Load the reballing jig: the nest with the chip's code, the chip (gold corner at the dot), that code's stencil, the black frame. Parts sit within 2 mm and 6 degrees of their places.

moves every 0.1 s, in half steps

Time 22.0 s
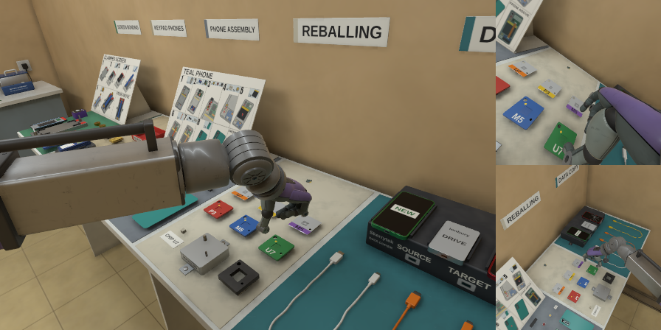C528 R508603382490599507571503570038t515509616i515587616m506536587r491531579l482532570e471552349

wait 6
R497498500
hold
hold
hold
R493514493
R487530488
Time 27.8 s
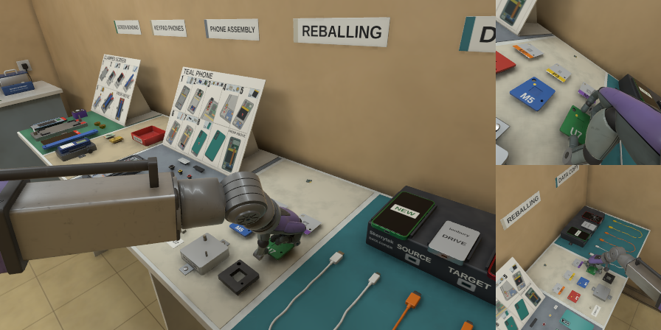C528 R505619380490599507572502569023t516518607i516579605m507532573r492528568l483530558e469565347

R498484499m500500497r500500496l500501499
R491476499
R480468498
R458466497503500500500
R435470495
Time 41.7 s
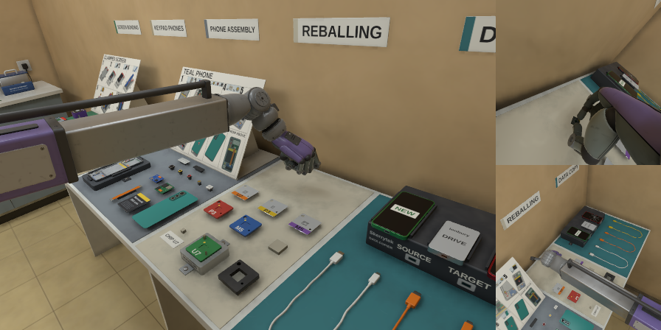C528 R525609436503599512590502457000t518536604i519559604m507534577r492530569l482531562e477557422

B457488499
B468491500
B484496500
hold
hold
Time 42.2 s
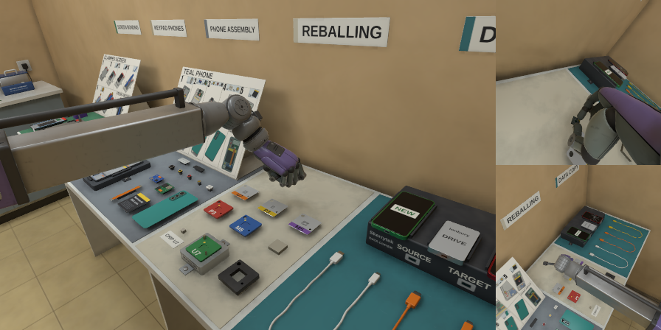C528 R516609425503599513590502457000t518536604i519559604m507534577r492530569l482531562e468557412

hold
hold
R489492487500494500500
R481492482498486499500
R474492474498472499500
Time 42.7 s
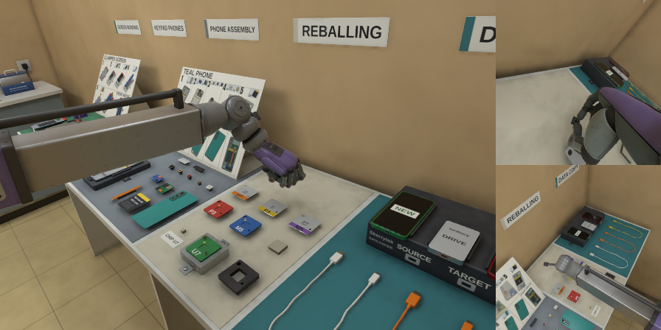C528 R514609424503599512592502461000t518536604i519559604m507534577r492530569l482531562e466557409

R472492470496460499500
R469492465496446499500
R467494467494438498500
R466496465495432496500
R467496467495432496500t500502498i500496498
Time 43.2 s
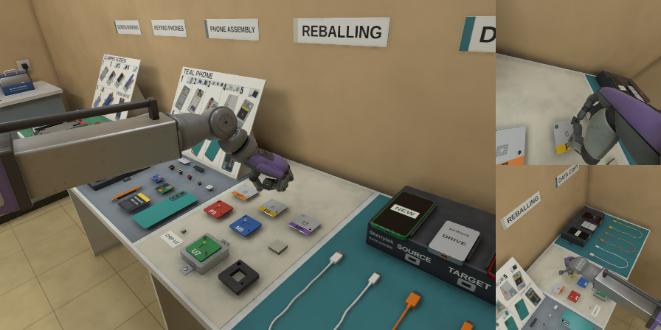C528 R506608416499600507600500509000t518536604i519559604m507534577r492530569l482531562e458556391

R467496467496432495500l501500500
R467498467496432495500t501504498i501495497m500500499r500499497l501500499
R467498467496432495500m500499497r500499496l501500498
R469498468497430493500
R469500468499432494500t500504498m500499497r500500497
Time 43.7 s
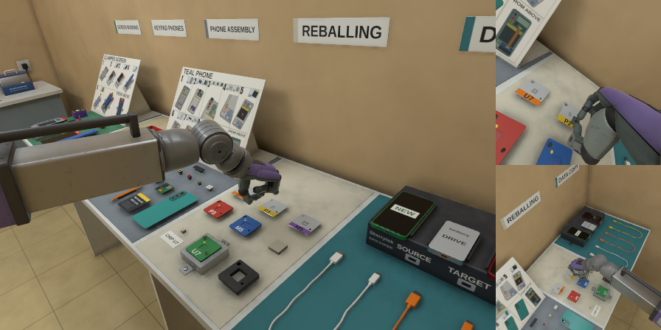C528 R498608407502600503575496566000t518536604i519559604m507533575r492529567l483530560e456556372

R467500467499432494500l501500500
R466500465499430494500
R466500465501430496500
R466502465502430497500
R464504464504430495500
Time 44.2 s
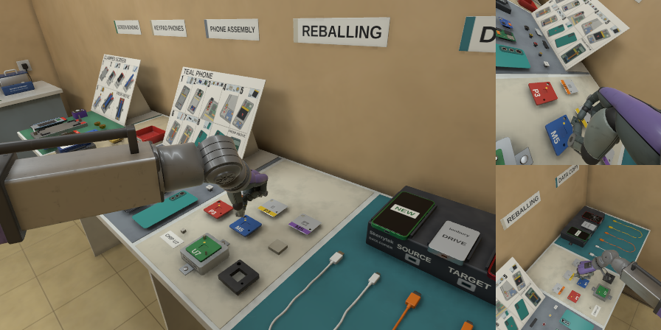C528 R489608399506600506522493597000t518536604i519558604m507532573r492529566l483530559e461557359

R464504461504430495500
R462504460504430495500
R462504457502430497500
R457504457504432498500
R456504456503438500500
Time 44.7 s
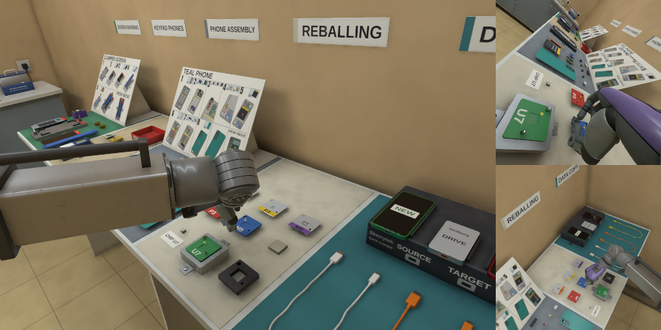C528 R481609390507599512467491594000t518536604i519558604m507532573r492529566l483530559e467559350

R459504458503446500500
R464504461502460501500
R467504464502472501500
R474504471499482502500
R481502482i500496498
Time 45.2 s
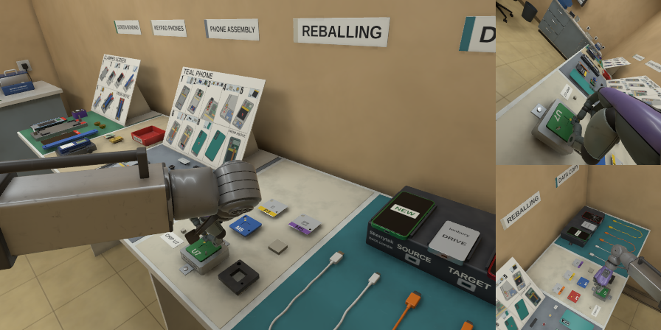C528 R470611380502598517433489574000t518536604i519558604m507532573r492529566l483530559e467561346

R490502490499496502500t500503498m500500501
R495500494i500497499m500501502r499500501l501501502
Rm500501504r499500502l501501503
R497498498l501501503
Rr500500501l501500503
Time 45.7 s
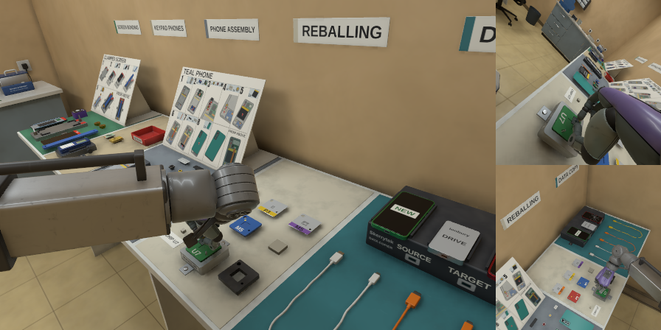C528 R469611379501599517432489573000t518536604i519559604m507533576r492529568l483531561e466561345

hold
hold
hold
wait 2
R500504500
R497508500
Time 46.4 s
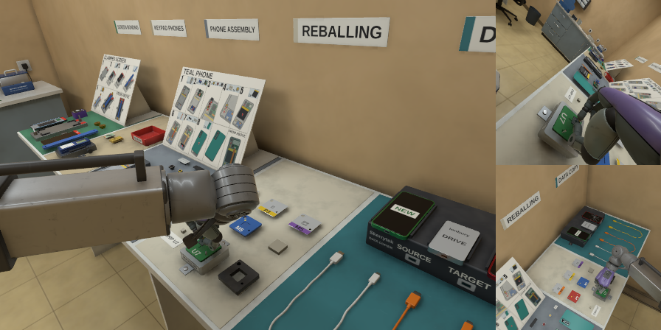C528 R469612379501599517432489573000t518536604i519559604m507533577r492529570l483531562e466561346

R497510500500498500500
R497510500
R498510499
R498508499t501502499m500500502r499500500
R500504497
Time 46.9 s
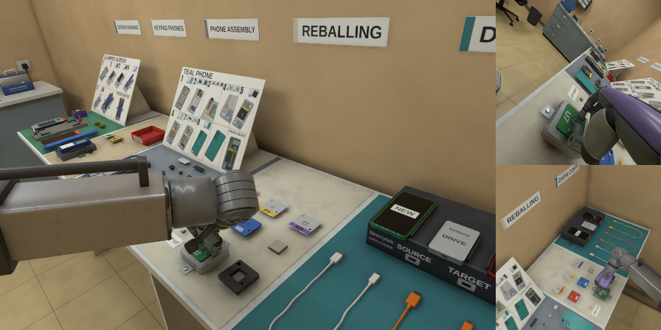C528 R469614379501599517431489572000t518536604i519559604m507533578r492529570l483531563e466564346

R498502499t500502499l500501502
Rm500501501
R498500499
hold
R498498496
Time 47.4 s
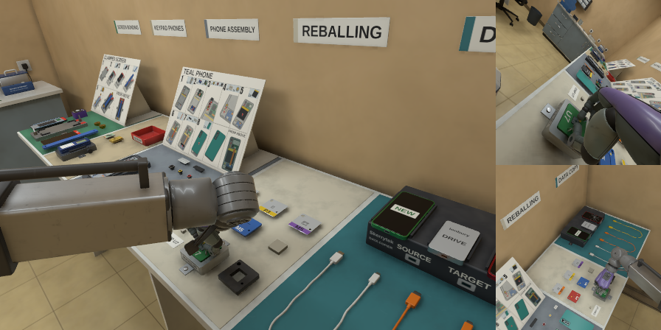C528 R469615379501599517432489572000t518536604i519558604m507534579r491530571l482531564e466564346

hold
R498498496
hold
hold
hold
Rt500501499i500498499r500501500
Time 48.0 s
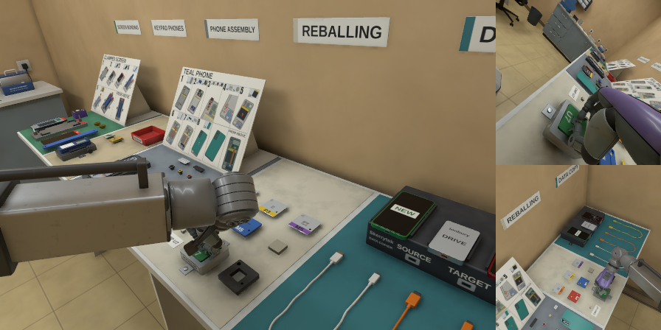C528 R468615379501599516431489572000t518536604i519559604m507534579r491530571l482531564e466564346

Rt501500500i500500499r500500499l501500500
Rt500499500i500501500r500500499l500500499
Rr500499500l500500499
Rt500498500i500501500l500500501
Rt500497501i499502501l500500501
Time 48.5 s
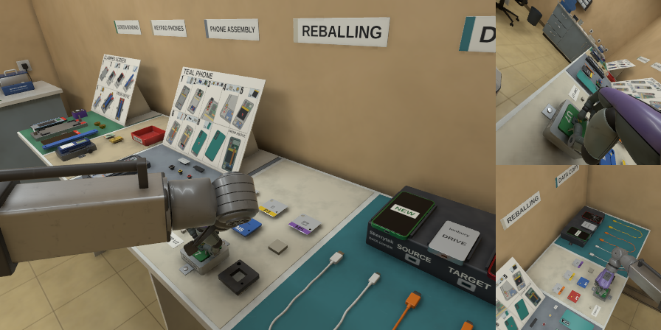C528 R468615379501599516431489572000t517535604i519560604m507534579r492529571l482531563e466564346

Rt500495502i499503501
Rt501495501
Rt501496500i500502500
hold
R498500499494498498500
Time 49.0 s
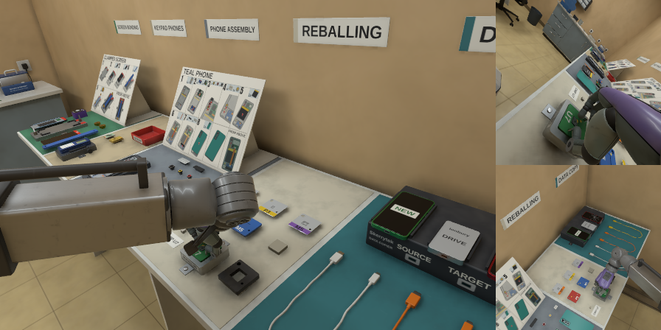C528 R468615379501599516431489572003t517530604i518563605m507534579r492529572l482531564e466564346

R496504502481498499500
R497504500476498500500
R501502498477500501500t502500500
R502500497483500500500t502501500
R504500495490500500500
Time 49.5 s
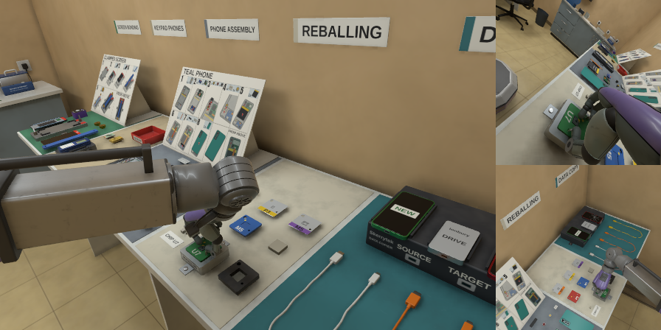C528 R468616378501600499431501572003t518530604i518563605m507534579r492529572l482531564e466562353

R501500496494500501500t501501500
R500496497
R500492497i499500501
R500486497
R503480500t500501500i500501500m500500501l500500501
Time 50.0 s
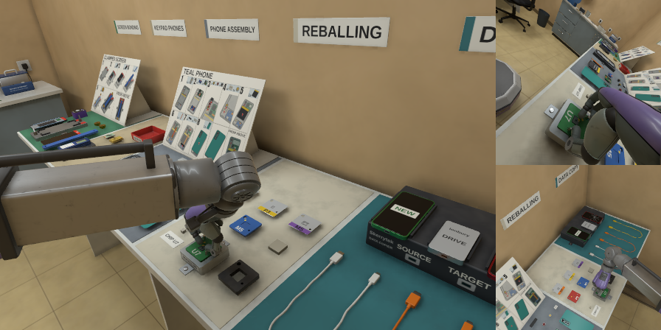C528 R469615378501600496431503572003t518531604i518563605m507534579r492529572l482531564e467561354

R508476503t499501500m500501503r500501503l501501503
R509480504i500500499l501500504
R508488503t499501500m500501503r500501503l501500504
Rm500501503r500501503l500501504
Rm499501503
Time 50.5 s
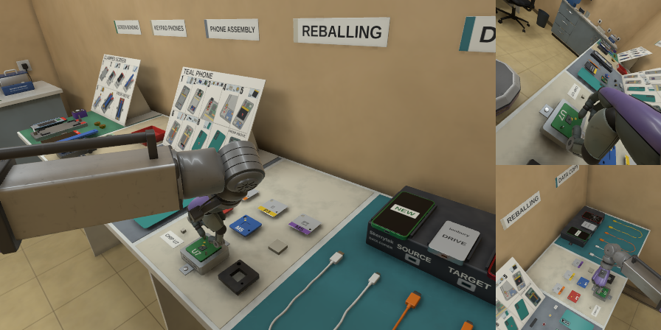C528 R471611379501600497431503572002t517532604i518563605m507535582r492530576l482531567e469557354

Rm499501503r500501502
Rl500501502
Rm500501502
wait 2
R498500496499500502500
R494502491495500504500
R487510481489500509500
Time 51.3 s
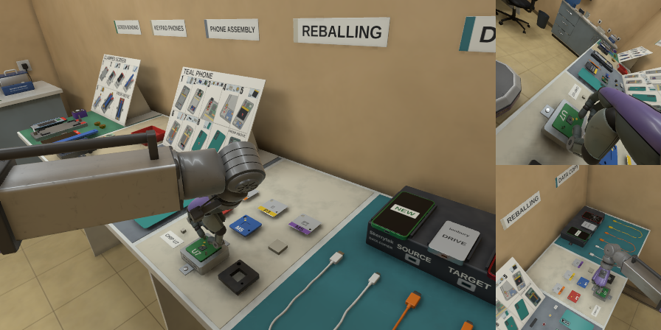C528 R470611378499600495430503572002t517533604i518563605m506536586r492532578l482533570e469558354

R481518472483500513500
R485518477486500509500
R492512487491500506500
R496508495
R498506499
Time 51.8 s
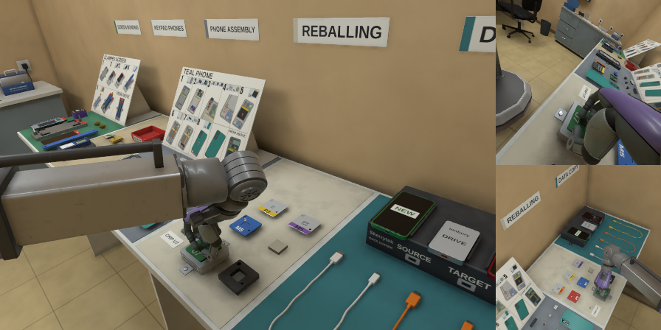C528 R467615373492599485430505571002t517533604i518563605m506536586r492532578l482533570e469562355

R498504499
hold
R501500498
R502500501
R503500502
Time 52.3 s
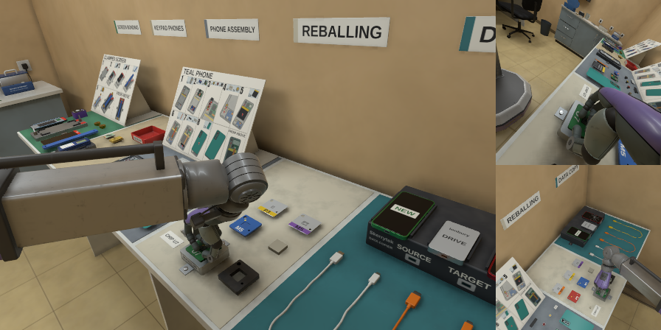C528 R467616373492599485430505571002t517533604i518563604m506536586r492532578l482533570e470562355

R503498502
R503498502
hold
R500496503
R499492502
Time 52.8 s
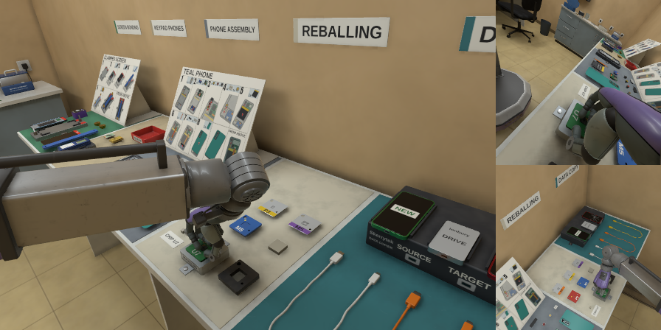C528 R468616374492599486430505571003t518532604i518563604m506536586r492532578l482533570e470562356

R500488503
R504484505
R508478513t500501498
R510476520t500501499
R509484519
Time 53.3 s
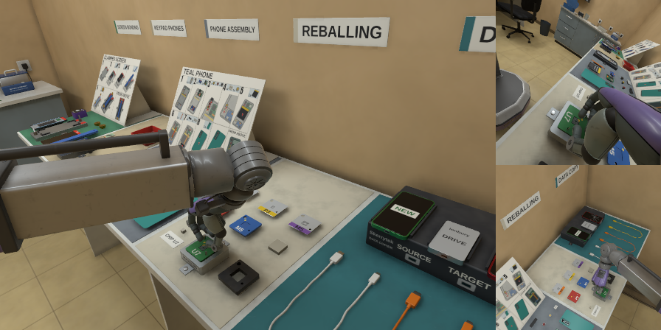C528 R470611377492599485430505571002t517533603i518563604m506536586r492532578l482533570e472558358

R507494510
hold
R500498500
hold
hold
hold
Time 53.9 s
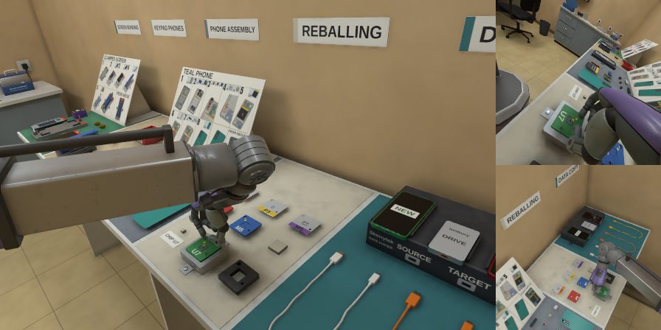C528 R471611379492599485430505571002t517533604i518563604m506536586r492532578l482533570e473558360

R503496510t500496501i499504501
R506492522t500492502i499507501
R505494524t500490501i499510500
R502496511t499490502i499510500
R499498502502500501500t498490502i498511502
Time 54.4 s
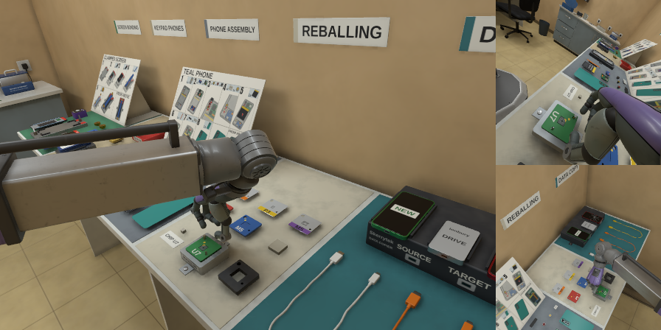C528 R472610383492599485430505571017t517523605i517573605m506537587r492532578l482533570e474557363

Rt498492502
hold
hold
hold
R503494507505500494500
R504492518510504490500
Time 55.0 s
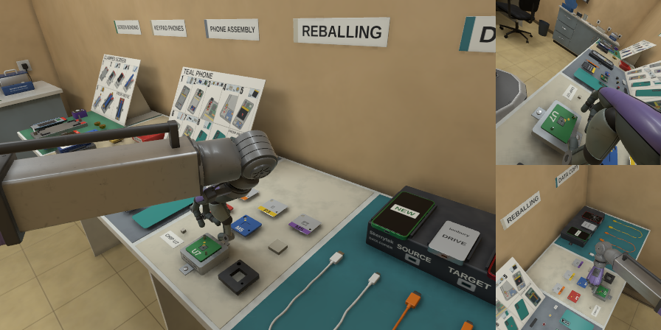C528 R472610383493599487430505571029t515515607i516581607m506537587r492532578l482533570e474557363

R505490528516514485500
R506492536520528480500
R510494547515544483500
R513496557509558491500
R515498561507566497500
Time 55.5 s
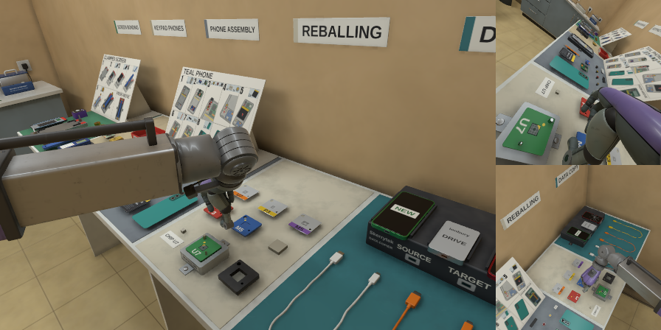C528 R475609395504600498455503589029t515515607i516581607m506537587r492532578l482533570e466555363

R515498558506566499500
R516500556506566499500
R516500556504568501500
R515502558506568502500
R515502558505566504500
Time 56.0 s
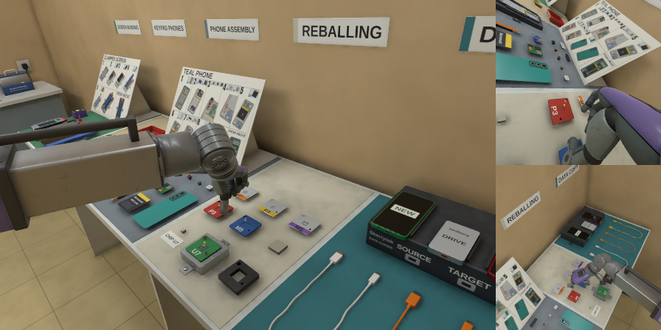C528 R480609410502600500514500599029t515515607i516581607m506537587r492532578l482533570e456557371

R517504559507566507500
R517506562509566509500
R518508560510558507500
R517508559510550507500
R514508552510538507500
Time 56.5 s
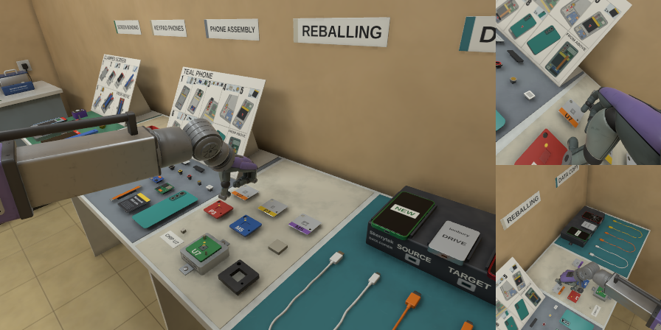C528 R484611427495600507563498578029t515515607i516581607m506537587r492532578l482533570e451559385

R513506544508526503500
R508504533504514501500
R505502521503506500500
R502500511
R502500504500502500500
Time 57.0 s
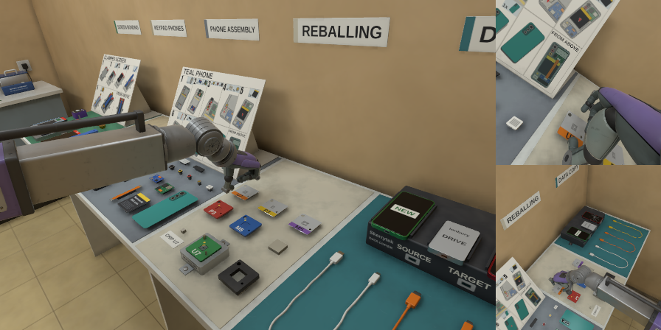C528 R486613435495599511572496569029t515515607i516581607m506537587r492532578l482533570e451561393

R500498500
hold
hold
R500498497
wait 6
R504504498
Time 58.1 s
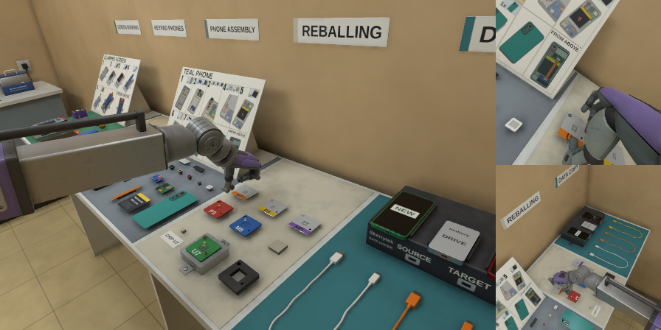C528 R486613435495599511573497568029t515515607i516581607m506537587r492532578l482533570e451561393

R507510497
R504516498
R501518498502502501500
R500518497
R500516497
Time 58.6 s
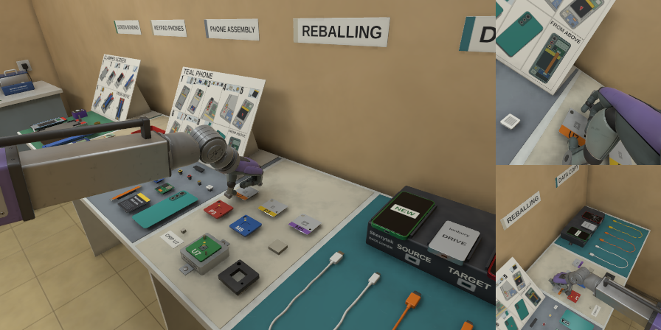C528 R487618435494599511573497568029t515515607i516581607m506537587r492532578l482533570e452565393

R501510498
R502506501
R503502502
R503498502
R503500502495498504500
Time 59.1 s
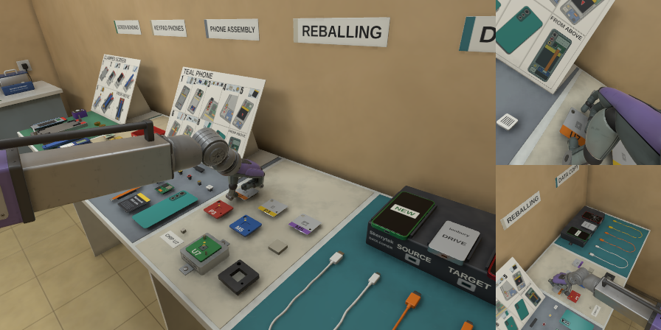C528 R488619436494599511573497568029t515515607i516581607m506537587r492532578l482533570e453567394

R500502500493498507500
R501502498494500505500
R500498497498500503500
hold
R500498497
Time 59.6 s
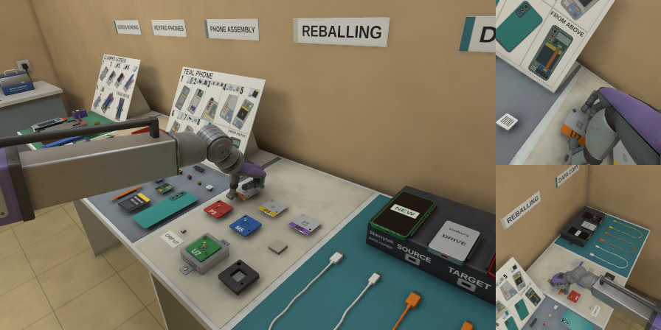C528 R488620436490599507573502568029t515515607i516581607m506537587r492532578l482533570e455566396

hold
Rt501504499
Rt501505498
Rt500501500i500498500
Rt500501500i501494499m500499498r500499497l501499498
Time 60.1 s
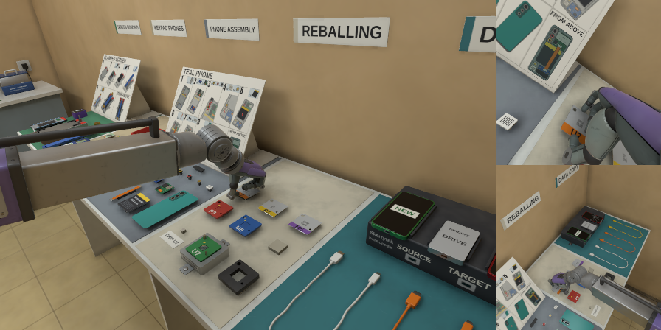C528 R488620436490599507573502568026t516517606i516581607m506537587r492532578l482533570e456566396

Rt500501500i501495499m500498496r500499496l501499496
Rt500503500i501495498m500498496r500499496
Rm500498496r500499496l501499496
Rm500498496r500499496l501499496
Rt500503499m501499496r500499496
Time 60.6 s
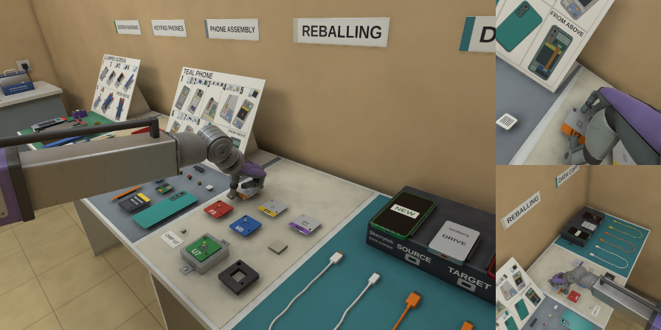C528 R488620436490599507573502568024t516517607i516578606m506534581r492530573l483531565e456566396

Rt500505498i500496498m501499496r500499496l501500497
hold
Rm500500497r500500497
hold
hold
R498496499
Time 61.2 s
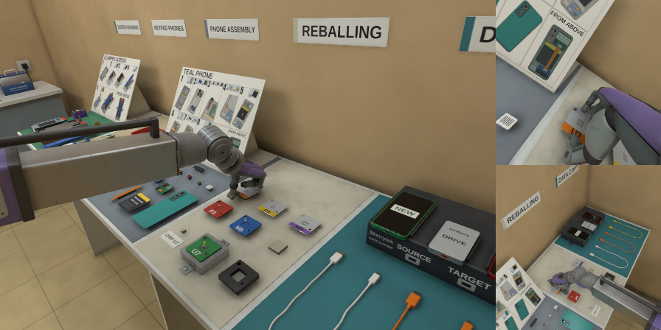C528 R488620436490599507573502569022t516519606i516579605m507533576r492529569l483531561e456566396

R498494499
R498488499
R498482496
R497474488
R492468474
